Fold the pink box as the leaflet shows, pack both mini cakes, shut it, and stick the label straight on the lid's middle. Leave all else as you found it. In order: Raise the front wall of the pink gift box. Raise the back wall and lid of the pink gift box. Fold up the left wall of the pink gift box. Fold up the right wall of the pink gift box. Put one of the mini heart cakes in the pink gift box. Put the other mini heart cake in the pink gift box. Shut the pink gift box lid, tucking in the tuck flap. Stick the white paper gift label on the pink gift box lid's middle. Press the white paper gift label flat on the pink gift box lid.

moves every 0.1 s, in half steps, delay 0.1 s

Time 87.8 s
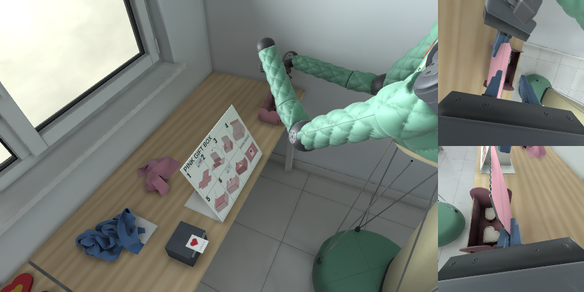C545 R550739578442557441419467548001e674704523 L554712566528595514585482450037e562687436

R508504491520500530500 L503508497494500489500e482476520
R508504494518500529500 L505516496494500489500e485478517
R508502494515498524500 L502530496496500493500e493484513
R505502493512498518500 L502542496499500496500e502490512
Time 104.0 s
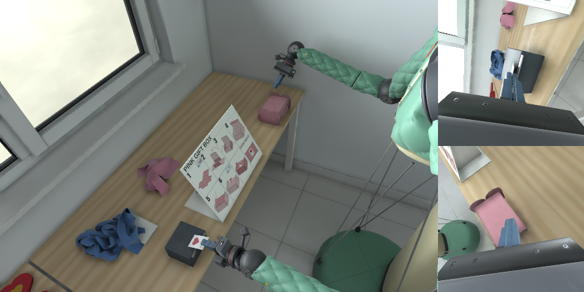C545 R554730579447576463443500582000e679707519 L462739366422534553531594485000e606691267

L542466574500500500500
L544476595e526550567
L545480605502502499500e524552576
L546482607e524552581
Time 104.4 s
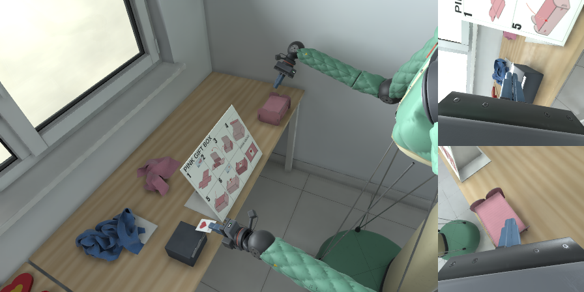C545 R554730579447576463443500582000e679707519 L470732380422534553531594485000e613697276

L547482606499502498500
L546484604
L546484604
L548488603502502499500e527540594
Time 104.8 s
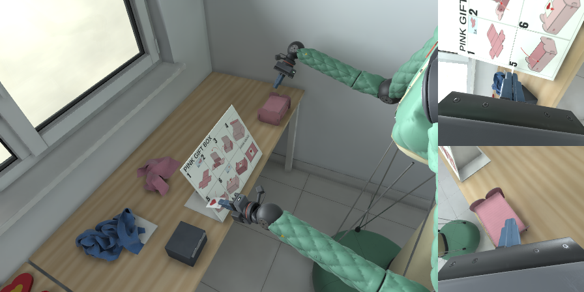C545 R554730579447576463443500582000e679707519 L479729401423535553532594484000e620708294

L549486605e526534592
L549488602500502500500e529530593
L552492602e535526600
L552492599
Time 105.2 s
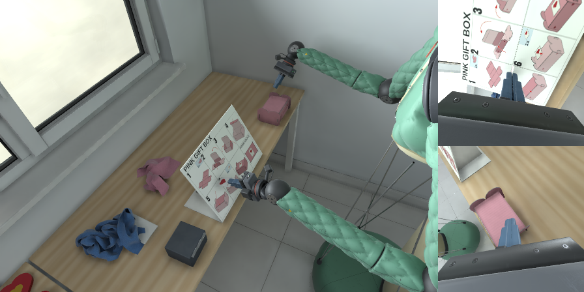C545 R554730579447576463443500582000e679707519 L489726423424535554532593484000e628715313

L551490600499502498500
L554492601e535514600
L551492600e533510594
L551492600502502499500e516508577
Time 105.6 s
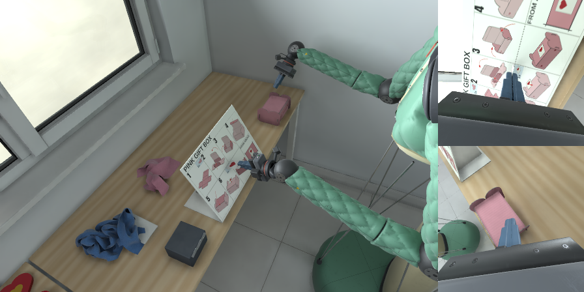C545 R554730579447576463443500582000e679706519 L500725444424536554532593483000e637718333

L551492600e490508552
L552492599e470510532
L551490598500502500500e457510527
L552492599499502498500e459510536
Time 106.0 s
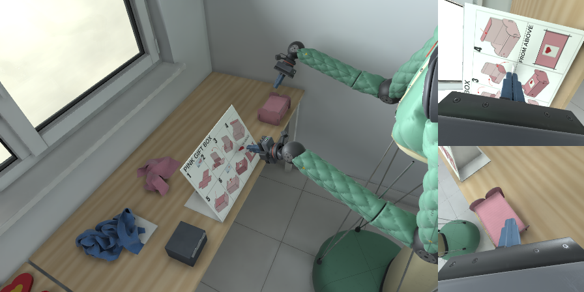C545 R554730579447576463443500582000e679707519 L510724465425536555532593483000e638720345

L550490599e459510544
L553492604e463510553
L552490602502502499500e467508558
L552492599e467506561
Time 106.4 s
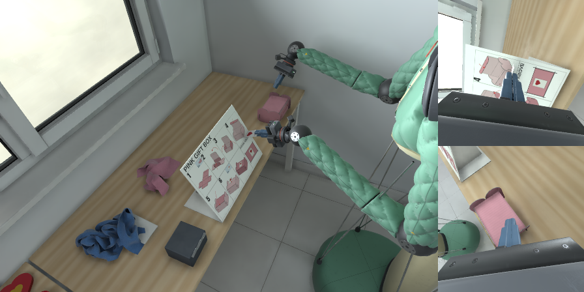C545 R554730579447576463443500582000e679707519 L521723486425537555533593482000e632721353

L552492599499504498500e460504561
L550492599e459502564
L548496600e452500568
L548500603e432502566
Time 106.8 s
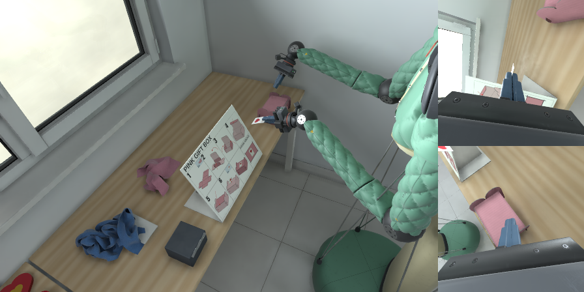C545 R554730579447576463443500582000e679707519 L532722507426538556533592481000e626722364

L546504604500502497500e419500568
L544506601e412496569
L545506603e399488575
L545506605500502500500e385480581
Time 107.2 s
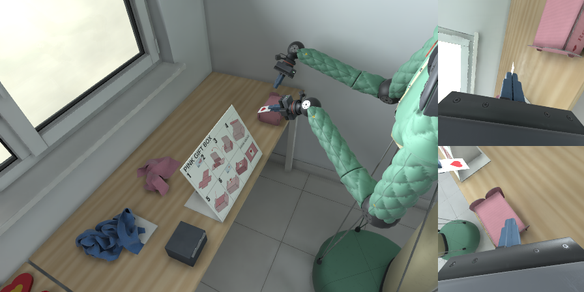C545 R554730579447576463443500582000e679707519 L541723529427538556534592481000e612722377

L543506604e384472589
L541510598500504497500e395466593
R499496496 L538516588e411462590
L533524569e429462578
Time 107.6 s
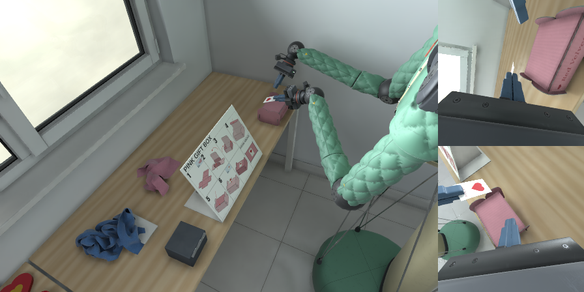C545 R554730579447576463443500582000e679707519 L550725551427538557533592481000e591717393

R499494493 L524532545499502498500e451468558
R498494491 L515534524e478480539
R498496491 L506528508e496490521
L504518499e503496513
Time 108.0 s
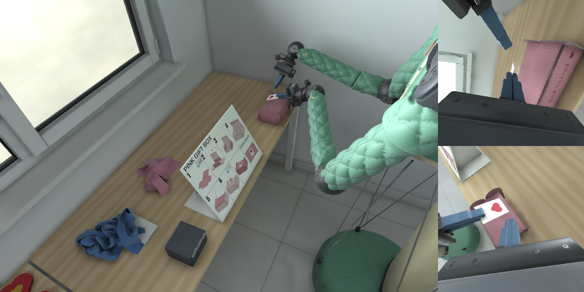C545 R554730578447576463443500582000e679707518 L555732562428539557534592480000e581712404

R499496496 L502510496
hold
L500500497
hold
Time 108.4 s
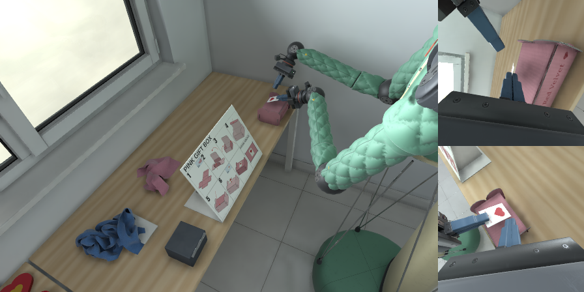C545 R553730578447576463443500582000e679707518 L556735562428539558534592480000e581712404

hold
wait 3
R501496494 L499496496
L498496494
R499496496
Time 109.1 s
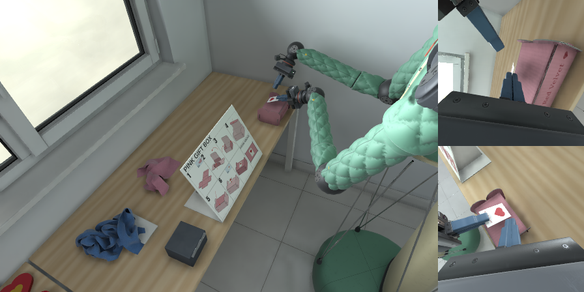C545 R553730578447576463443500582000e679707518 L555735562428539558534592480000e581712404

hold
hold
R500496497
R497500490499500498500 L500502497
R489508478 L502512496
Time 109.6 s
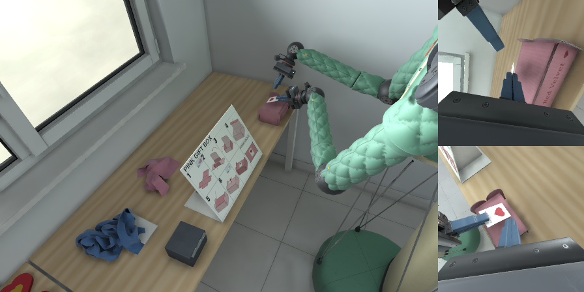C545 R553730578447576463443500582000e679707518 L555735562428539558534592480000e581712404

R478520461499500498500 L503522495
R470532444499502496500e474514475 L505526496
R469540443e472514472 L505524496
R476544458499500498500e477510478 L502516496500498500500
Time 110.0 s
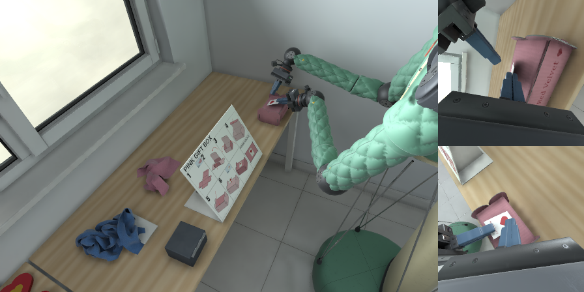C545 R548735569449577462443502582000e677709515 L556740561428539558534592480000e582712404

R488540476e483504488 L500506497
R497532490500500500500
R500522497
R502512499
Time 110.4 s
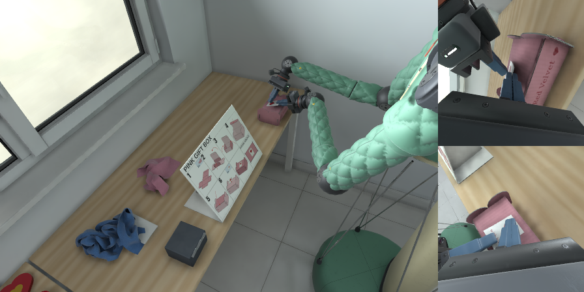C545 R546744565449577462443503582000e675711510 L556742561428539557534592480000e583712404

R500504497
hold
hold
hold
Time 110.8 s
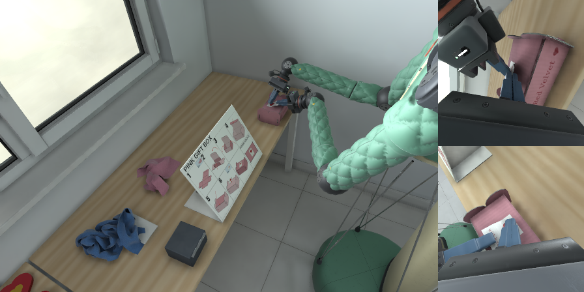C545 R546745565449577462443503582000e675711510 L556742561428539557534592480000e583712404

hold
L502496496500500500513
hold
hold
hold
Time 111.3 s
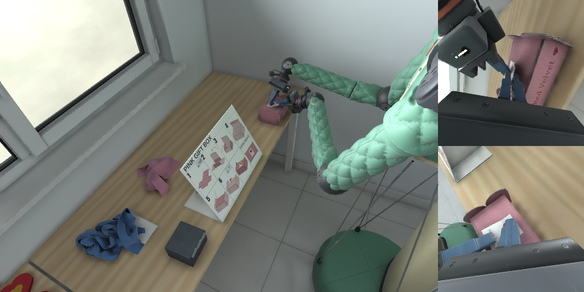C545 R546745565449577462443503582000e675711510 L556742561428539557534592480013e583712404

hold
hold
L504494492
L512488483
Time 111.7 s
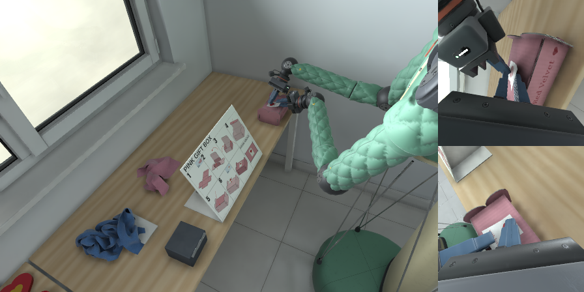C545 R546745565449577462443503582000e675711510 L556742561428539557534592480013e583712404

L520484471
R500496497 L525478461e521514472
R502492496 L528472449e540522460
R506482495 L529460440e566526448
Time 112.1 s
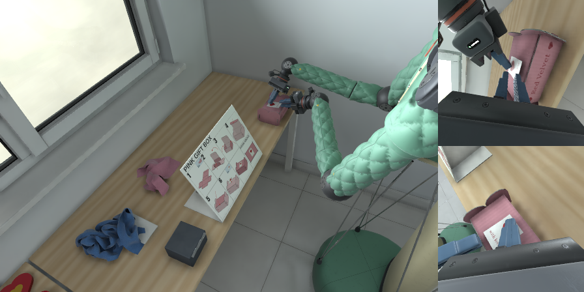C545 R546745565449577462443503582000e675711510 L560739555428540557534592480013e585714399

R515480490503500503500 L527454434e569524446
R527488483504500505500 L525454439e546516452
R529504482 L520460442
R517510489503500503500 L517462448
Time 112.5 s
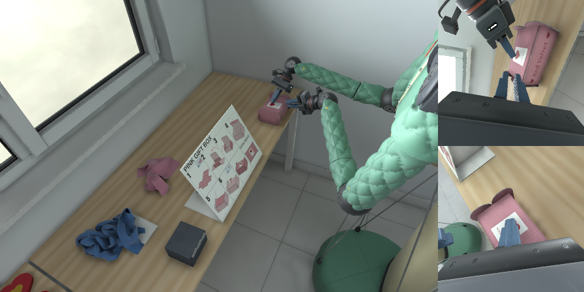C545 R550743563447577463443501582000e679712509 L565731543428540557535592480013e597720387

R503514495 L513472459
R500508497 L507482477
R500498497 L502492490
R503488497
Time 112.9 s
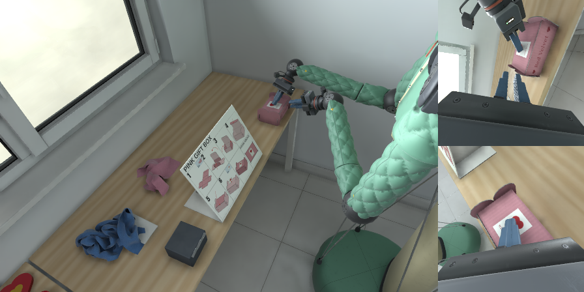C545 R551745562447576464443499582000e681712507 L567726536428540557535592480013e599721380

R511486491501500502500e503502495
R526488484503500503500e519506485 L502496496
R529498479501500504500
R521508485
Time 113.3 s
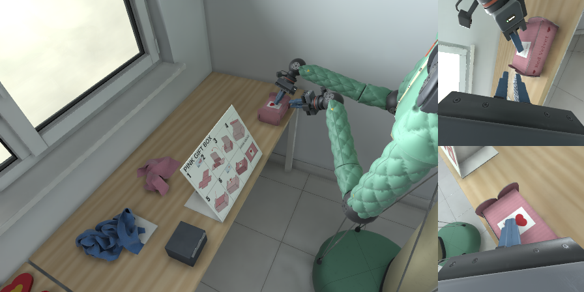C545 R554744560446576464443498582000e684713505 L568726536428539557534592480013e599721380

R509512492501500502500
hold
R500498497
R499490498
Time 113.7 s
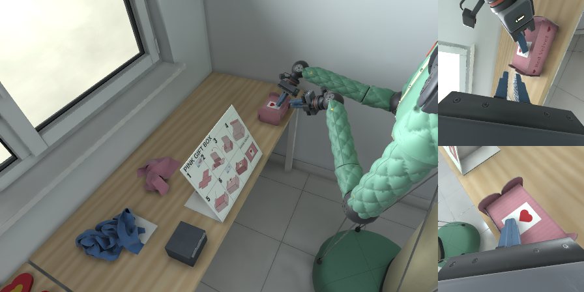C545 R556746559445575465443497582000e687714503 L568726536428539557534592480013e599721380

R500478497
R505466496
R505468496
R502482496
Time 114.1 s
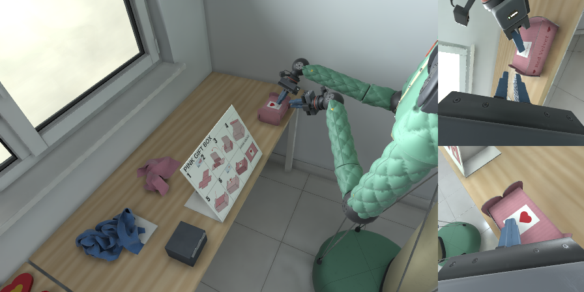C545 R556741559445576465443497582000e688713504 L568726536428539557534592480013e599721380

hold
hold
hold
R502484499500500500540e488500502 L496490493500500500537
R506472501498500501540 L496484485
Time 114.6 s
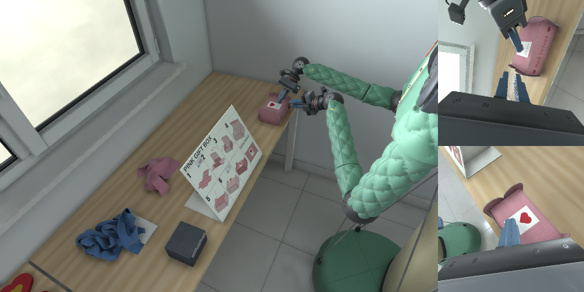C545 R556741559445576465443497582000e688713504 L568726536428539557534592480013e599721380

R515454506496500501540 L491474476
R524444511491500502529 L490466469e485502484
R531438519488500502500 L488460466e480502482
R532442520488498502500 L488462466503500500500
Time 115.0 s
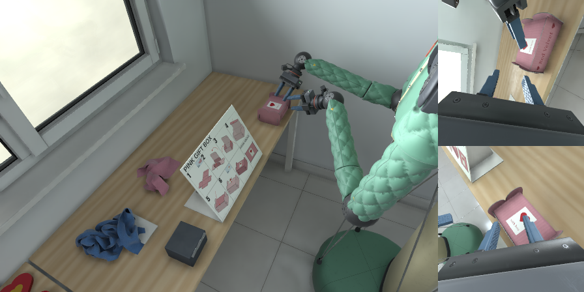C545 R559733561444574462443499582050e689712506 L566722532428540557534592480050e598722377

R525452518491498502500e498490520 L489470473
R520468512493500504500 L492480481
R510484502496500501500 L497488490500500500500
hold
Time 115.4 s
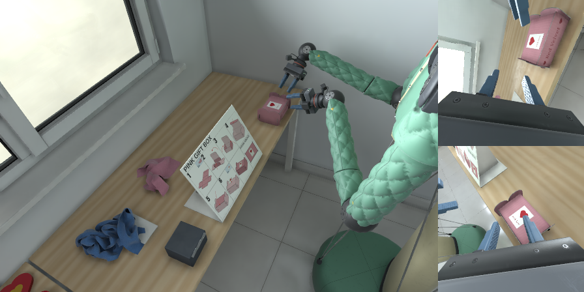C545 R564724565443570457443504582050e690711509 L564716527428539558534592481050e596722372

hold
hold
hold
hold
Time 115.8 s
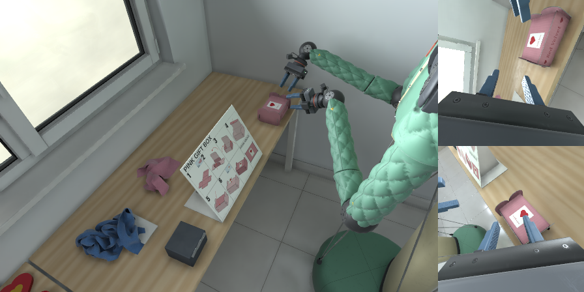C545 R565723565443570457443505582050e691711509 L564716527428539557534592481050e596722372

hold
hold
hold
hold
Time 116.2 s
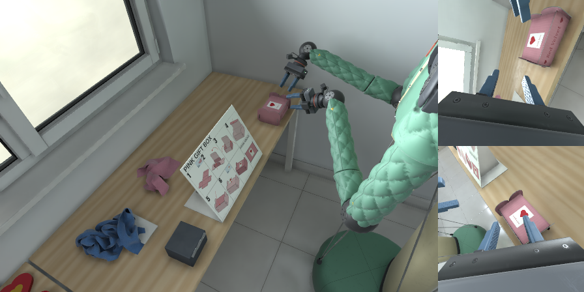C545 R565723565443570457443505582050e691711509 L564716527428539557534592481050e596722372

hold
